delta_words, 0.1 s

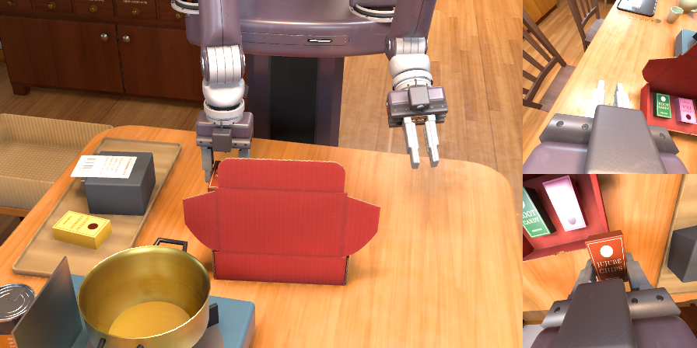R -68 675 1003, -1 100 1, -99 -1 10, 54. L 270 593 926, 5 56 -83, -99 11 1, 20. Base. Camera 789, 0 56 83, 100 1 0

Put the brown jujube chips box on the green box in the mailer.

R right 52 down 4 near 39 ccw 1 close 2 L right 0 tipaway 0 B500500500
